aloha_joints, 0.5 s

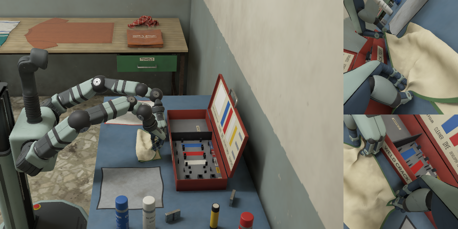R joints 137 5 42 58 57 -47 -38, 595 -113 60, -26 0 -96, 96 13 -26, 0, tips 12 38 104, 19 46 107, 4 34 103, -11 38 102. L joints 121 8 47 49 21 -62 -83, 621 36 13, 1 -1 -100, -21 98 -1, 12, tips 12 -23 105, 17 -49 105, 4 -46 105, -11 -46 102. Torso joints 455. Base. Camera 528 -1606 1132, 8 85 -52, 100 -8 3
[2.115, 0.136, 0.816, 0.848, 0.361, -1.080, -1.442, 0.15, 0.012, -0.023, 0.105, 0.017, -0.049, 0.105, 0.004, -0.046, 0.105, -0.011, -0.046, 0.102, 2.383, 0.086, 0.733, 1.017, 0.990, -0.820, -0.666, 0.00, 0.012, 0.038, 0.104, 0.019, 0.046, 0.107, 0.004, 0.034, 0.103, -0.011, 0.038, 0.102, 0.455, 0.000, 0.000, 0.000]

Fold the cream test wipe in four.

[2.112, 0.138, 0.818, 0.850, 0.359, -1.077, -1.442, 0.00, 0.012, -0.032, 0.104, 0.017, -0.039, 0.105, 0.004, -0.037, 0.105, -0.011, -0.038, 0.102, 2.383, 0.085, 0.733, 1.016, 0.990, -0.820, -0.666, 0.00, 0.018, 0.073, 0.081, 0.015, 0.020, 0.093, 0.005, 0.027, 0.098, -0.010, 0.038, 0.102, 0.455, 0.000, 0.000, 0.000]
